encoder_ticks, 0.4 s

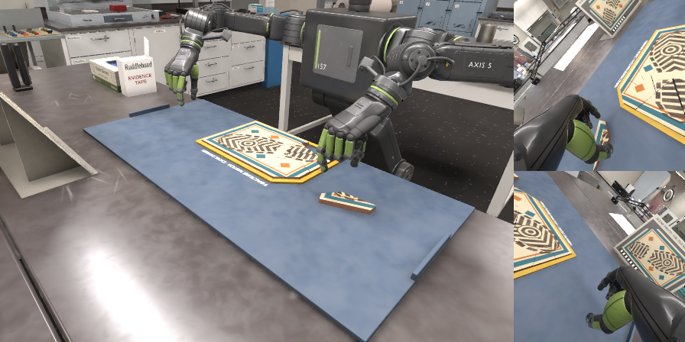R joints 98 64 -92 115 79 -59 26, 482 -214 84, 1 0 -100, 88 48 1, 30, tips 15 15 125, 15 78 125, 6 44 74, -10 40 66, -22 39 60. L joints 115 81 -110 122 81 -58 24, 435 307 79, 0 1 -100, -94 34 1, 34, tips 15 -13 124, 15 -80 125, 6 -44 74, -10 -40 66, -21 -39 59. Torso joints 402. Base. Camera 951 663 399, -56 -66 -49, -77 63 2
3158,2772,1005,3355,2952,1378,2349,30,15,15,125,15,78,125,6,44,74,-10,40,66,-22,39,60,3361,2967,792,3432,2973,1389,2324,34,15,-13,124,15,-80,125,6,-44,74,-10,-40,66,-21,-39,59,402,0,0,2048

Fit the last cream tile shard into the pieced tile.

3154,2773,1003,3356,2947,1382,2350,30,15,16,125,15,77,126,6,44,74,-10,40,65,-21,39,60,3353,2943,766,3475,2744,1270,2754,34,15,-13,124,15,-81,125,6,-44,74,-11,-40,66,-21,-39,59,405,0,0,2048
